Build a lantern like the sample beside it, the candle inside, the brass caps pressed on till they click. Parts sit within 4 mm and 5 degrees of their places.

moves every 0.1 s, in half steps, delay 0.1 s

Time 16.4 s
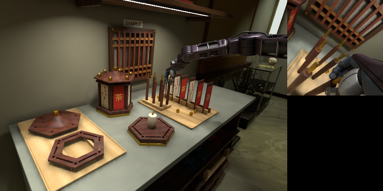C522 R541573481501600501453500588016t513525605i520553606m505554605r492533555l482533550e614512436

Rt500504500i500494500m500495500
Rt500499500i500494500m500497500
R500498497t500504499i500498499m500499499
Rt501511497i499497498m500497498r500501499l500500499
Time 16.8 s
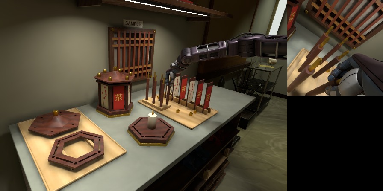C522 R541575481500600501453500588011t513526605i520548606m505551606r492533555l482533550e614513436

Rt501517494i499495497m500495497r500500497l500500498
R502496497t501514495l501500498
R502486497t501512496l501500498
R500476497m500493497r500500498l501500498
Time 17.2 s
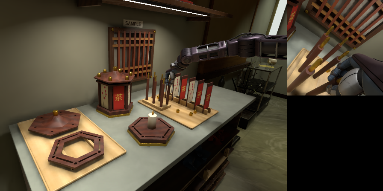C522 R541575481500600500453500588008t513529604i520547605m505552605r492534553l482533548e614513436

R501470496r500500498l500500498
R503464492m500492497r500500498l500500498
R506454477
R509448455t501512496r500500498l500500498
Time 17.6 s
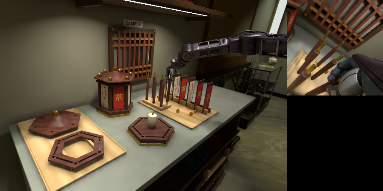C522 R541570480500600501453500588008t513529604i521547605m505551605r492533551l483533546e615510437

R502446431502500501500t501513496i498494498
R490450413t501513495r500501498l500501499e509468501
R468458407l500501499e484470491
R449468408500500500500e458478483
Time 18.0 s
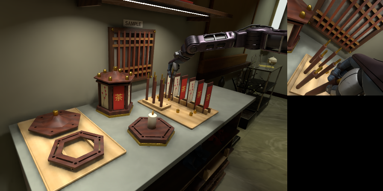C522 R541559468499600501453498588008t513529604i520547605m505551605r492533549l482533544e620504438

R440474412e446484477
R437478412r499501499l500501499e437474468
R439480413502500501500e431460459
R439480413e433460453
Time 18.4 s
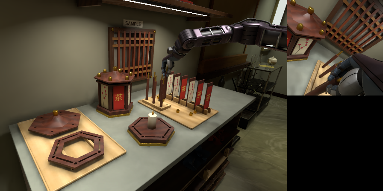C522 R529553449499600502453498588008t513529604i520547605m505551605r492534548l482534543e608499433

R439480413e430468446
R437482412e430472439
R440488412e436482438
R442494408502498501500e435488432
